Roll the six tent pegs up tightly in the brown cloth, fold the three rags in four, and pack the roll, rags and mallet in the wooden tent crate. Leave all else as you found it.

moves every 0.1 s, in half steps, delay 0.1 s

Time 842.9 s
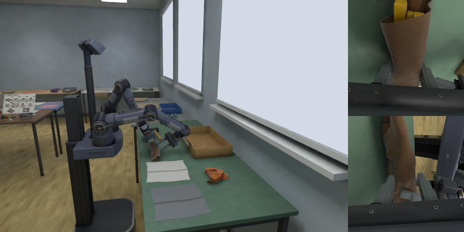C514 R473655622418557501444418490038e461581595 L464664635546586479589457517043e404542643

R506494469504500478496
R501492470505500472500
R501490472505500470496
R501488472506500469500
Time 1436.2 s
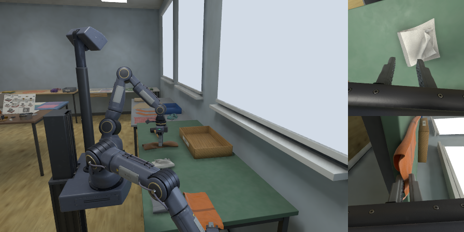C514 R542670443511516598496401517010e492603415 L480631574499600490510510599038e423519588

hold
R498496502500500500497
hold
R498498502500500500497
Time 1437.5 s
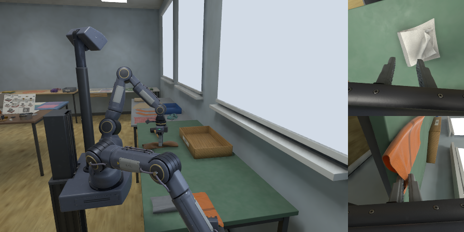C514 R541665444512534593493406534008e493588418 L480631574499600490510510599038e423519588

R494472523467498494500
R493472525467500494500
R494472523467500492497e485414538
R492472523467500492500e481418539
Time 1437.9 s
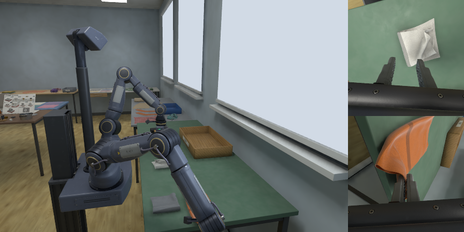C514 R541660449514555583489418556003e493568426 L480631574499600490510510599038e423519588

R492474523467500494500e480424543
R493476525467500494500
R493478525467498494500
R493482527467498494500
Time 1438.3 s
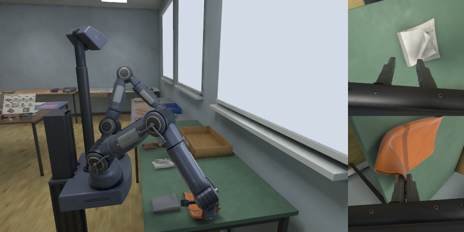C514 R540655454517572567485434574003e488551435 L480631574499600490510510599038e423519588

R493486529465500494500
R493490529467500494500
R493488529467500494500
R493488529467500492500
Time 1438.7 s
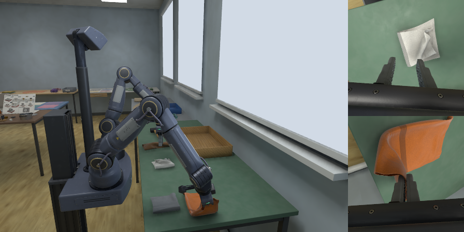C514 R538652459520586548482455588003e483540446 L480631574499600490510510599038e423519588

R491488529467500492500
R491488529467500494500
R493488527469500494500
R495492517480500496500
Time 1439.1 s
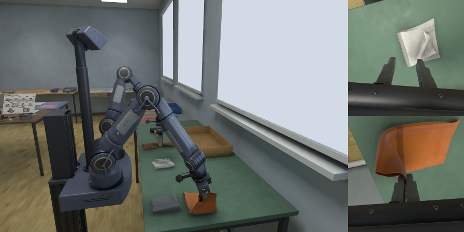C514 R537650466525593526481479596003e478532459 L480631574499600490510510599038e423519588

R497496506
hold
hold
hold
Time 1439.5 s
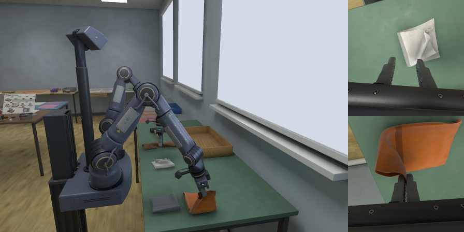C514 R537649467526594520481484597003e476531465 L480631574499600490510510599038e423519588

hold
R498498502496500499500
R496504513486500497500
R493508527477500494500
R492510533473500493500
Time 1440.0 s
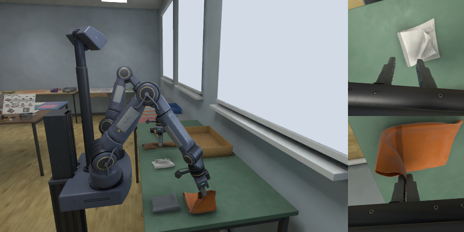C514 R537650468526595517480488597003e476530469 L480631574499600490510510599038e423519588

R490508533472500495500e481516612
R492508531470500495500e474528629
R492508533471500493500e467538638
R492506531471500493500e461550637
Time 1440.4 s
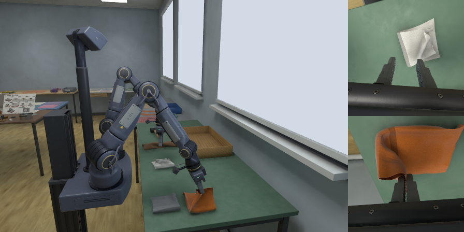C514 R535652475530595497480509598003e472534491 L480631574499600490510510599038e423519588

R492508531470500495500e453564634
R493512529472500495500e449574621
R493516527475500493500e450584609
R493520525475500493500e445594602
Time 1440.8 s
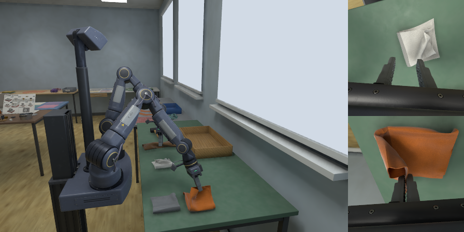C514 R534654482534591477481530593003e462546519 L480631574499599490510510599038e423519588

R493520525477500494500e443606591
R493522525476500496500e439614580
R493522525476500496500e439618566
R492524523476500496500e442618550
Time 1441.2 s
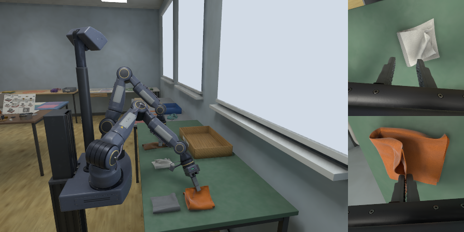C514 R533658488538584462483547586003e450567538 L480631574499599490510510599038e423519588

R492526523476498496500e447608535
R494526523478498496500e455596522
R494524519481500494500
R496516511
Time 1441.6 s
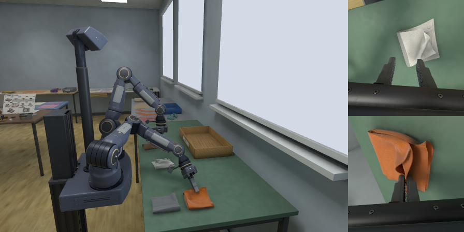C514 R532664493541575448484562577003e439590547 L480631574499599490510510599038e423519588

R498506502496500499500
hold
hold
hold
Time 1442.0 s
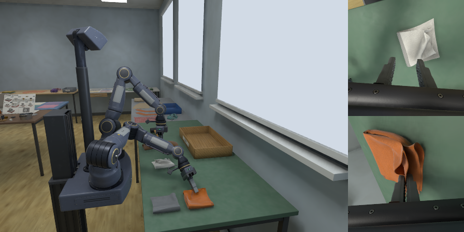C514 R531666495542572444485566573003e436597547 L480631574499599490510510599038e423519588

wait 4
R498498498500500500510
R498496498500500500519
R498494498
hold
hold
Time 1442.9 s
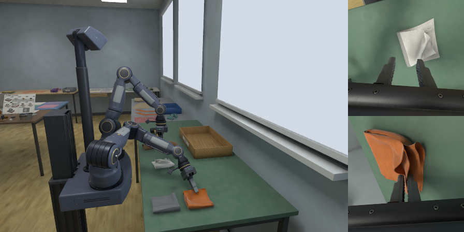C514 R531665495542572444485566573012e436596547 L480631574499599490510510599038e423519588

R498496498
R498490502
R493482507
R490478508
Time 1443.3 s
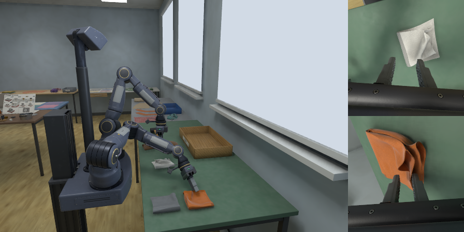C514 R531664495542572444485566573022e435596547 L480631574499599490510510599038e423519588

R493478507
R495478505
R495478505
R496484501
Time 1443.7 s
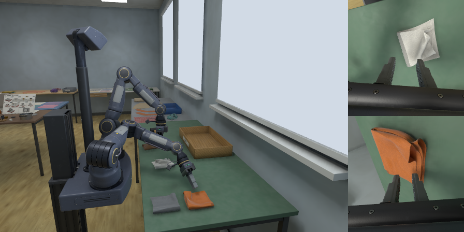C514 R530660497542572444485566573022e433594548 L480631574499599490510510599038e423519588

hold
hold
R498500498
R498498498502500500504
R501488492509498508500
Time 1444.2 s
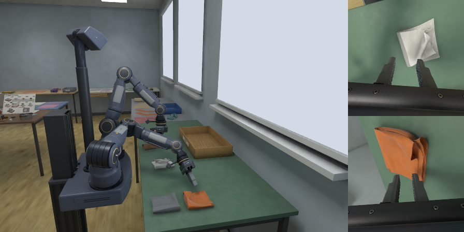C514 R530658498542572444485566573022e432593548 L480631574499599490510510599038e423519588

R505478485518496513508
R506474481523496516500
R505474483523494518512
R505472485525494519500
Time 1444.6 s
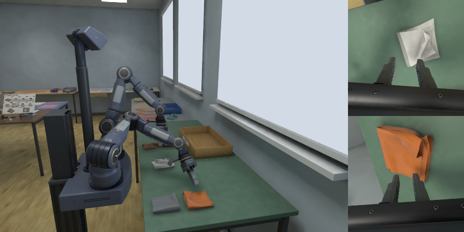C514 R530654496537580453478556580030e439580545 L480631574499599490510510599038e423519588

R505472483523494516504e554410451
R506474477523494516500
R507476473523494518504
R510478467523492518500
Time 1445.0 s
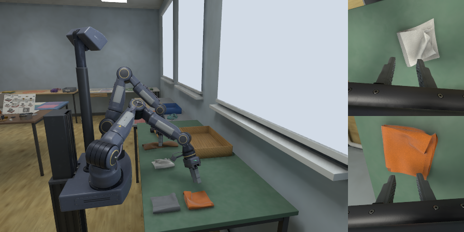C514 R532649492527591470468538587038e450560535 L480631574499599490510510599038e423519588

R513480464521492518504
R513480460521490518500
R513478460521490518504
R513478462523492516500
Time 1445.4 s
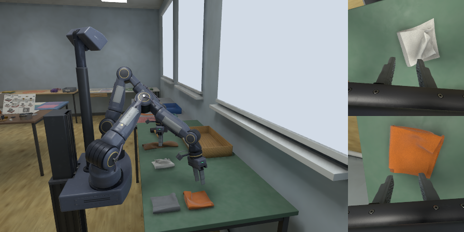C514 R535645485515598486459519589046e463549521 L480631574499599490510510599038e423519588

R510480465521492516500
R507486475512494510500
hold
hold
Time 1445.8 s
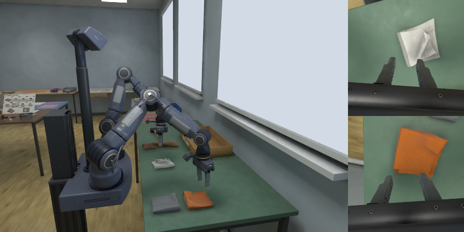C514 R537641478505600501452502588050e473544508 L480631574499599490510510599038e423519588

hold
hold
hold
R494524491504512503500
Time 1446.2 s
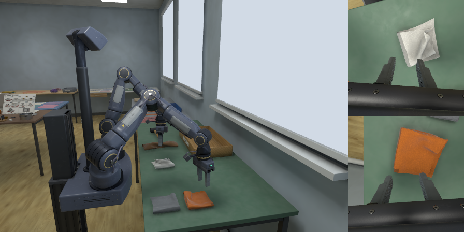C514 R537641478505600501452502588050e473544508 L480631574499599490510510599038e423519588

R489550482505524505500
R490562476505528507500
R490562476503528507497
R489560480503526505500
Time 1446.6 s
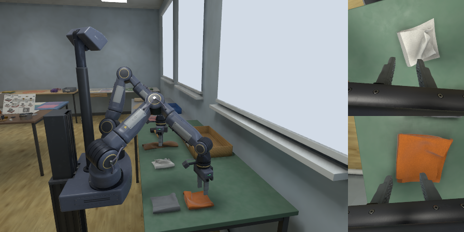C514 R536651474501600503467498594050e478549507 L480631574499599490510510599038e423519588

R489560482503524505500
R494560487504514503500e533532486
R497558495e528530489
R498538500e517520495
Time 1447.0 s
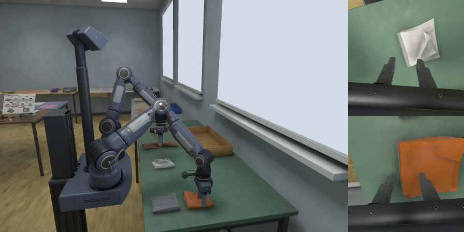C514 R534664471499600505480495598047e485556505 L480631574499599490510510599038e423519588

Re504508501
hold
hold
hold
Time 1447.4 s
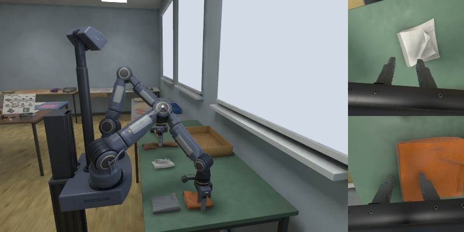C514 R534668472499600505480495598047e487559504 L480631574499599490510510599038e423519588

hold
R498502498
R498504498
R498506500
R498508500
R498508500
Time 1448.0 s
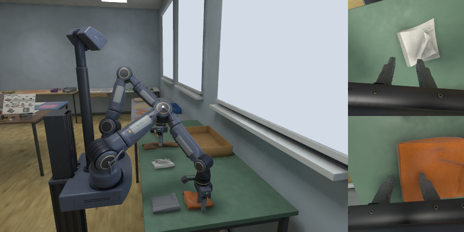C514 R534669471499600505480495598047e487559504 L480631574499599490510510599038e423519588

R498506498
R498504498498500500500
hold
R498500500
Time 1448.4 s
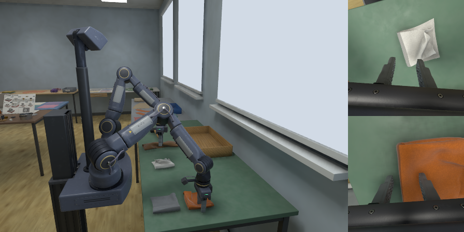C514 R534670471499600505480495598047e488560504 L480631574499599490510510599038e423519588

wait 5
R498502500500500500495
hold
hold
hold
R498500498500500500495
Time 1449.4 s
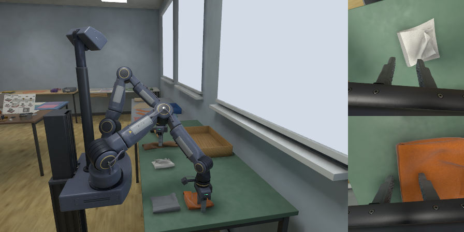C514 R534670472499600505480495598042e488560504 L480631574499599490510510599038e423519588

R498500500
R498502502500500500494
R497502504
R497500506500500500493
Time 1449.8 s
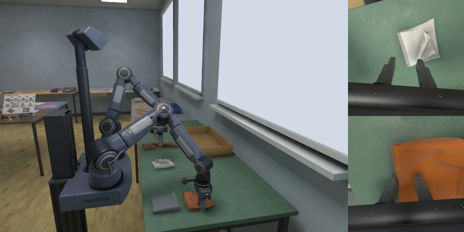C514 R534670472499600505480495598031e488560504 L480631574499599490510510599038e423519588

R497502506
R497502506500500500495
R497500506
R497502506502500500493
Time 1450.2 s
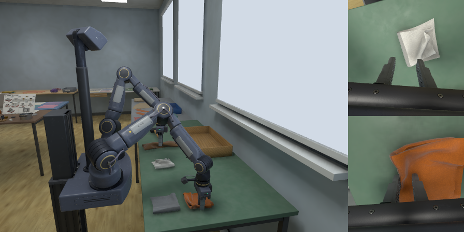C514 R534670473499600505480495598021e487560505 L480631574499599490510510599038e423519588

R497502506
R497502504500500500495
R497500506
R495502505500500500497
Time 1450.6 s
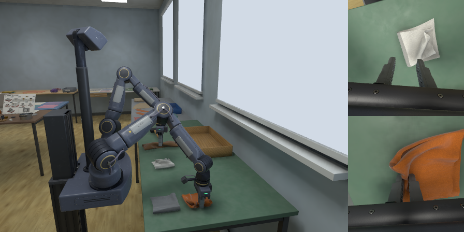C514 R534670474499600506480494598010e487560505 L480631574499599490510510599038e423519588

R495502505
R497500506
R497500508502500500500
R497502508
